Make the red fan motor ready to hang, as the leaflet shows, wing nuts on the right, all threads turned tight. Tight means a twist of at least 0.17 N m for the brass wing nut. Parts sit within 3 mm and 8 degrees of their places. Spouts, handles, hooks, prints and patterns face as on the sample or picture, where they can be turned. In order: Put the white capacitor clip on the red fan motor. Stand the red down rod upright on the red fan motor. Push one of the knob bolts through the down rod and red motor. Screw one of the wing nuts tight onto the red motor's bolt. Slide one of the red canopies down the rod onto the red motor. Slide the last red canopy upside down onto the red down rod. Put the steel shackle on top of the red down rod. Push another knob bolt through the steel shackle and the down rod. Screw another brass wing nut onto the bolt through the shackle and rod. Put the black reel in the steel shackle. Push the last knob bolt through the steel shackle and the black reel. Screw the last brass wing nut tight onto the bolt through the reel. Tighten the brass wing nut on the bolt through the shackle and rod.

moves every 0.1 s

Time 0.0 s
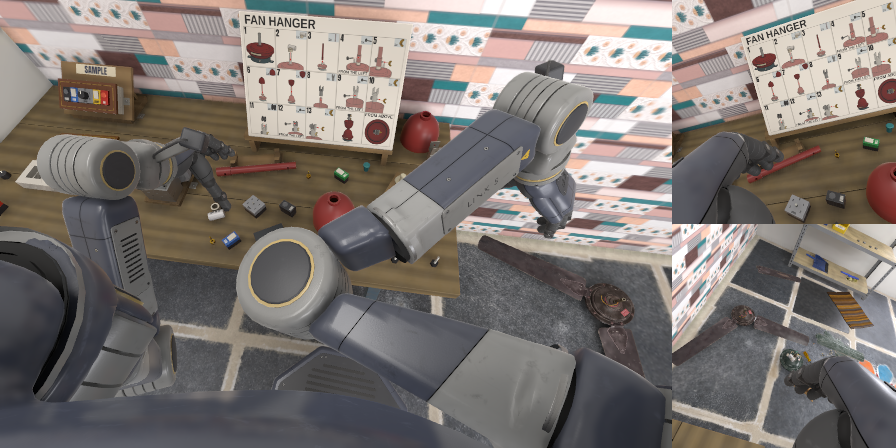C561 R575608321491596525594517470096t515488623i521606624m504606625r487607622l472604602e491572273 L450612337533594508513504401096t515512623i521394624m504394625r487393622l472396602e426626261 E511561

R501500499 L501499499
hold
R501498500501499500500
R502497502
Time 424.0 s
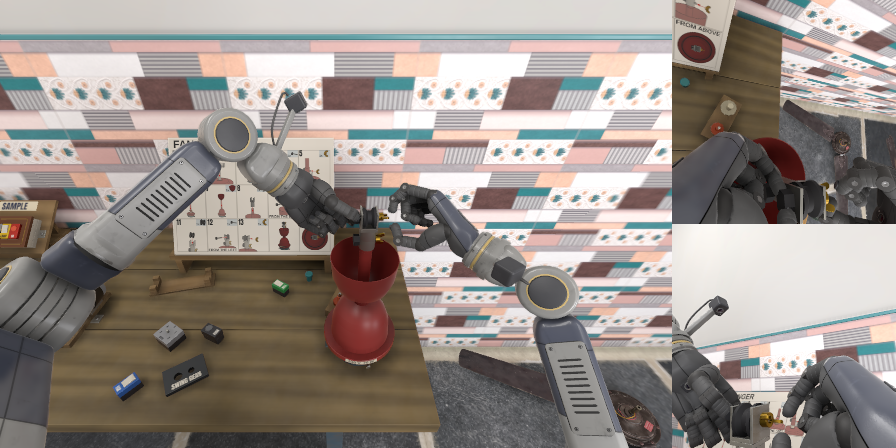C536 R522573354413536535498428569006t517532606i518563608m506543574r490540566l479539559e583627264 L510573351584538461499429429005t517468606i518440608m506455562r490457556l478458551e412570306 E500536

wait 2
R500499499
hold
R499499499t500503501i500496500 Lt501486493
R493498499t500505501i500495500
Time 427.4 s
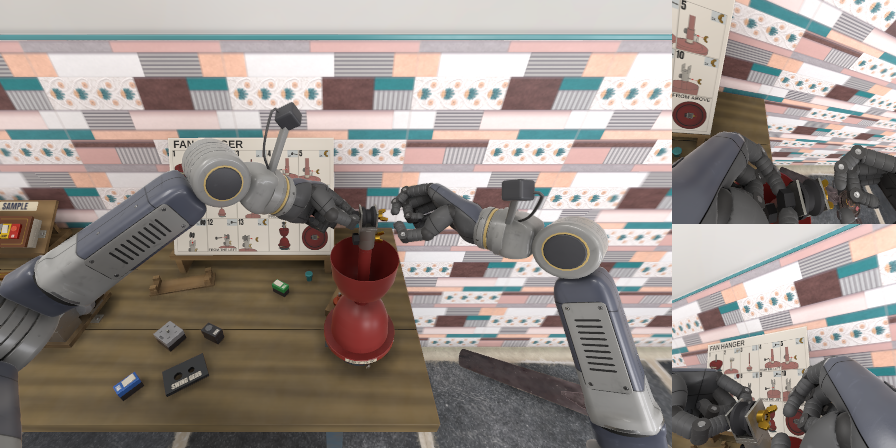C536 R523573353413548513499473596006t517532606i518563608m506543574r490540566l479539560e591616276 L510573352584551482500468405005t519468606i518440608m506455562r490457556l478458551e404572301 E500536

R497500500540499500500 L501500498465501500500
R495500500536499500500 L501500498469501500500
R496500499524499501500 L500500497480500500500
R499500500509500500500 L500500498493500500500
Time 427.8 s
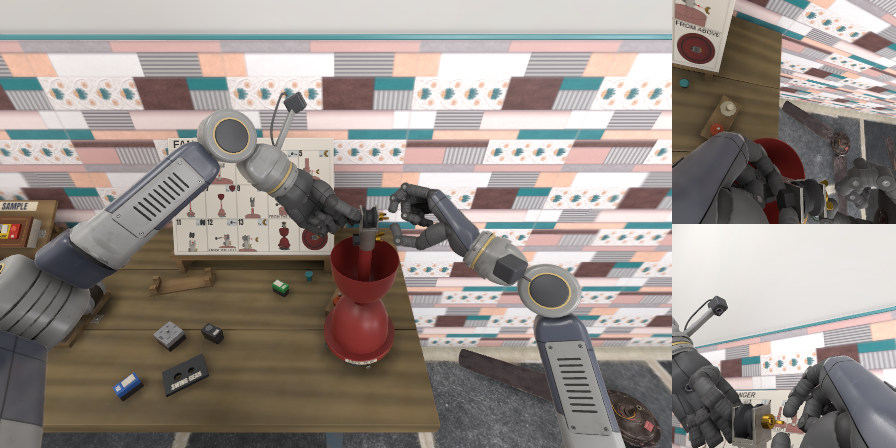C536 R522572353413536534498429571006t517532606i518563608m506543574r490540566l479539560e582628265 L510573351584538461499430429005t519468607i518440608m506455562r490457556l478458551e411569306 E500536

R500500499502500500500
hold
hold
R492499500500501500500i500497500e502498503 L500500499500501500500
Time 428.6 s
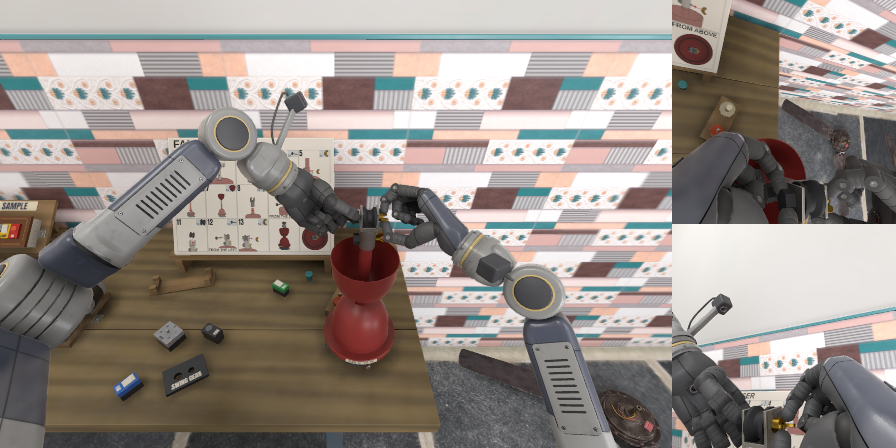C536 R518572354414537535500432573001t517534607i518558608m506543574r490540566l479539560e582628266 L510573351583539460497432427006t518468607i519440608m506455562r490457556l478458551e412569306 E500536

R499500498471501500500t500500499i500498499 L501499499525500500500t500490495
R499500499465502501500t501503497i501495497m500500498r500500498l500501498 L500501499531500500500
R499500499456502501500t501501498i500495498m500500497r500500497 L500501499538500499500
R500500499447502501500t502503499i501496499m500500497l500500497e522448547 L500501500545500499500e479523481
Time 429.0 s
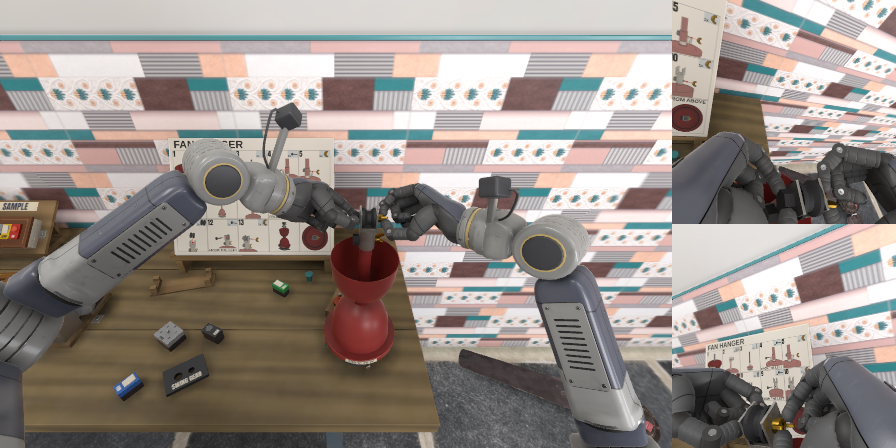C536 R518573353414550509502485599001t517534606i518558607m507543572r490540564l478540558e588617279 L510573352584553485496478403006t518468606i518440608m506455562r490457556l478458551e404573301 E500536

R500500498443502501500t501502499m500500497r500500497l500500498 L500501500549500499500
R500500497441502501500r500501498 L500501499550500498500
R500500497441502501500t501503498i501495498e495451535 L501500499550500498500
R500500497444502501500i500495498m500500499r500501499l501500499e492456528 L501500499549500498500
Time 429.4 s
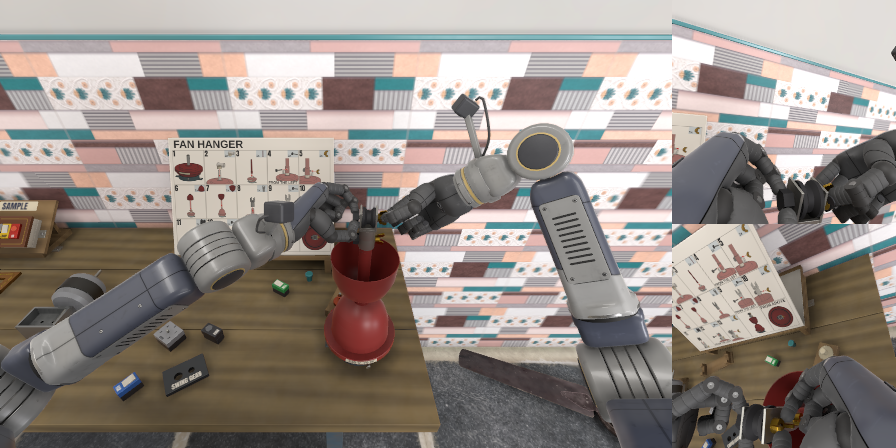C536 R518572351412537471504568573001t518534606i519557607m507543570r490541562l478540556e591593297 L510573354585547524496550414006t518468606i518440608m506455562r490457556l478458551e400592291 E500536

R500499497462502500500t500505498m500500499r500500499 L501500498534500499500
Ri501494498m500500498r500500498l501501498 L501500497
R500500498498500500500t501506497i501494497 L501500498503500500500
Rt501507497i501493497m500501498
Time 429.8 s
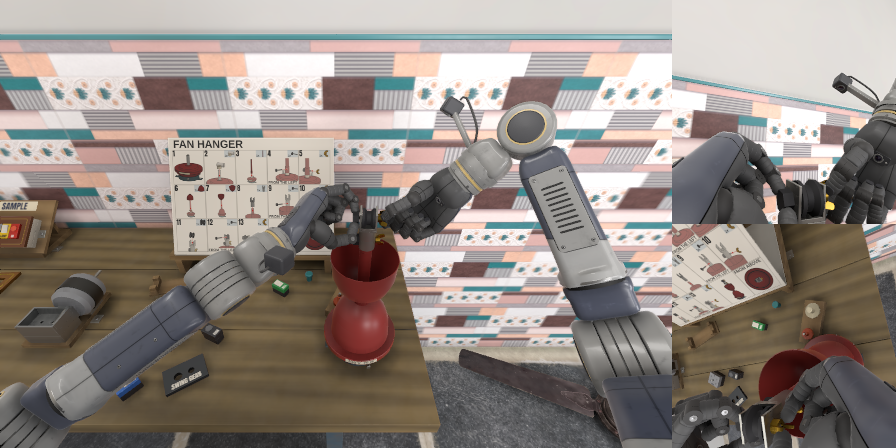C536 R518572350412529464505583556001t517534606i519557608m507543568r490541560l479540554e589586301 L510573354585541533497567426005t518468606i518440608m506455562r490457556l478458551e402603286 E500536

Rt501508496i501492496m500501498r500501498l500500499
Rt501505498i501495498m500500499r500501499e502497500 Lt500487494i503514492
R501500499t500501499i500499499m500499501r500500501 Lt500486493i503515491
R504500499508500500500t500499500i500501500r500499501l500500501e512497494 L501500499494500500500t501485493
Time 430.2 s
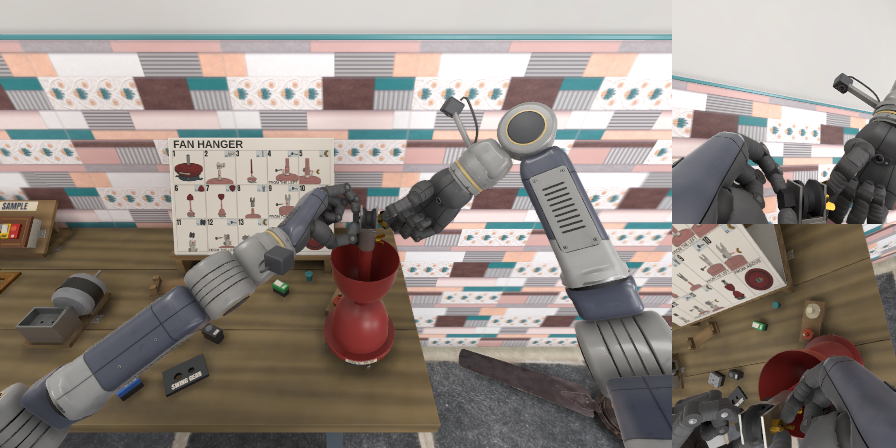C536 R518572350412530464505582557001t517534606i518557608m507543567r490542560l479540554e590586301 L510573354585541532497566425005t518468606i520440608m506455562r490457556l478458551e402603286 E500536

R511500499529499499500t500497500i500503500e523511480 L501500499475500500500
R515500499549498499500t500496500i500504500e520532470 L501500499458500501500
R511499498556498499500t500498500i499504500m500500502r500500501l500500501e509548466 L501500499453500502500
R506499499556498499500m500500504r500500502l500500502e498554463 L500501499452499502500
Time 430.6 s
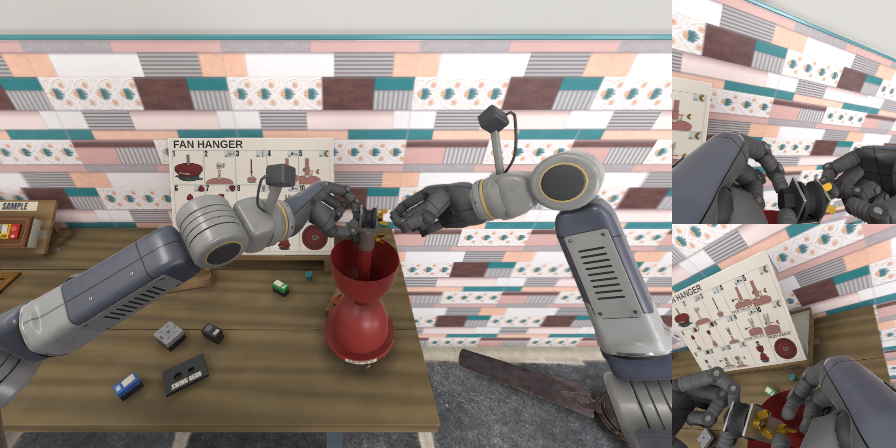C536 R523573351413549491503524597006t517531606i518561608m507543569r490541561l478540555e597598289 L510573354584554503497511401005t517467606i521440608m506455562r490457556l478458551e398581295 E500536

R502499500556498499500m500500505r500499503e487558458 L499501498451500501500
R500500499555498499500i500501500m500501503r500499503 L500500497453501501500
R498500499547499499500m500500502r500499503l500500502 L501500497460501501500
R496500499539499499500m500500502 L501499497467500501500
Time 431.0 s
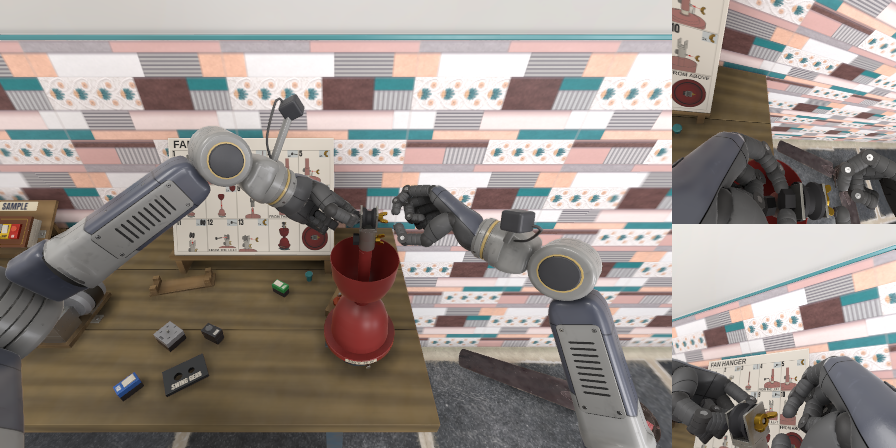C536 R523573353414544526501450587007t517531606i518562608m507543573r491540564l478540557e588621271 L510573352583546469497448415005t517467607i521440608m506455562r490457556l478458551e405569303 E500536

R495500499535498499500r500500502 L500500498470500501500
R497500500523499500500l501499502e487514485 L500499498480501500500
R499500500509500500500
R499500499502500500500
